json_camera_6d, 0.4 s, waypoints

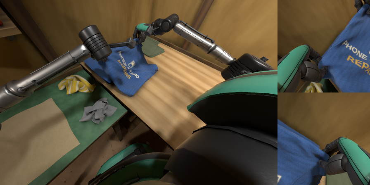R -9 -304 562, -34 32 88, -64 -77 4, 3, tips 17 41 123, 23 60 126, 5 58 126, -13 51 121, -27 52 109. L -166 -158 443, -21 32 92, 32 91 -24, 0, tips 15 -45 121, 16 -60 126, 4 -58 125, -13 -51 122, -28 -53 109. Base. Head -32 46. Camera 1246, 9 -58 -81
{"right": {"position": [-0.009, -0.304, 0.562], "rotation": [-0.695, 0.548, -0.465, -0.635, -0.771, 0.041], "gripper": 0.003, "thumb": [0.017, 0.041, 0.123], "index": [0.023, 0.060, 0.126], "middle": [0.005, 0.058, 0.126], "ring": [-0.013, 0.051, 0.121], "little": [-0.027, 0.052, 0.109]}, "left": {"position": [-0.166, -0.158, 0.443], "rotation": [0.923, -0.249, 0.293, 0.324, 0.914, -0.244], "gripper": 0.000, "thumb": [0.015, -0.045, 0.121], "index": [0.016, -0.060, 0.126], "middle": [0.004, -0.058, 0.125], "ring": [-0.013, -0.051, 0.122], "little": [-0.028, -0.053, 0.109]}, "base": [0.000, 0.000, 0.000], "head": [-0.550, 0.798]}

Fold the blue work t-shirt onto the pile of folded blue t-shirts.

{"right": {"position": [-0.039, -0.326, 0.576], "rotation": [-0.706, 0.542, -0.456, -0.602, -0.799, -0.017], "gripper": 0.000, "thumb": [0.020, 0.071, 0.108], "index": [0.020, 0.038, 0.117], "middle": [0.005, 0.047, 0.120], "ring": [-0.012, 0.047, 0.120], "little": [-0.027, 0.052, 0.109]}, "left": {"position": [-0.196, -0.181, 0.458], "rotation": [0.918, -0.262, 0.298, 0.327, 0.925, -0.193], "gripper": 0.000, "thumb": [0.019, -0.069, 0.108], "index": [0.019, -0.038, 0.117], "middle": [0.005, -0.048, 0.120], "ring": [-0.013, -0.051, 0.122], "little": [-0.028, -0.053, 0.109]}, "base": [0.000, 0.000, 0.000], "head": [-0.549, 0.798]}
